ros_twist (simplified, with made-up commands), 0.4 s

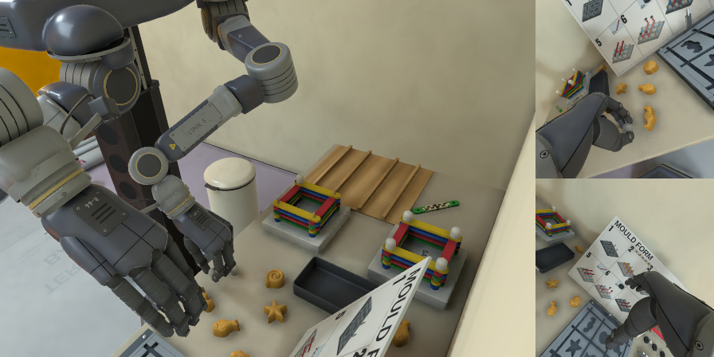R 371 -473 1053, 0 0 -100, 100 0 0, 96, tips 15 -12 123, 21 106 124, 4 106 125, -13 107 122, -28 104 102. L 280 -266 821, 1 0 -100, -100 6 -1, 12, tips 15 -32 125, 24 -58 125, 7 -59 125, -10 -40 65, -21 -39 58. Base. Camera 629 -660 1397, -38 72 -58, 90 43 -7

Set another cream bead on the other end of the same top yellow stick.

right_twist: {linear: {x: 0.000, y: 0.000, z: 0.000}, angular: {x: 0.00, y: 0.00, z: 0.00}}
right_gripper: {position: 0.096}
right_thumb: {thumb_x: 0.000, thumb_y: 0.000, thumb_z: 0.000}
right_index: {index_x: 0.000, index_y: 0.000, index_z: 0.000}
right_middle: {middle_x: 0.000, middle_y: 0.000, middle_z: 0.000}
right_ring: {ring_x: 0.000, ring_y: 0.000, ring_z: 0.000}
right_little: {little_x: 0.000, little_y: 0.000, little_z: 0.000}
left_twist: {linear: {x: 0.078, y: 0.134, z: 0.137}, angular: {x: 0.00, y: 0.00, z: 0.00}}
left_gripper: {position: 0.008}
left_thumb: {thumb_x: 0.000, thumb_y: 0.000, thumb_z: 0.000}
left_index: {index_x: 0.000, index_y: 0.000, index_z: 0.000}
left_middle: {middle_x: 0.000, middle_y: 0.000, middle_z: 0.000}
left_ring: {ring_x: 0.000, ring_y: 0.000, ring_z: 0.000}
left_little: {little_x: 0.000, little_y: 0.000, little_z: 0.000}
cmd_vel: {linear: {x: 0.000, y: 0.000}, angular: {z: 0.000}}
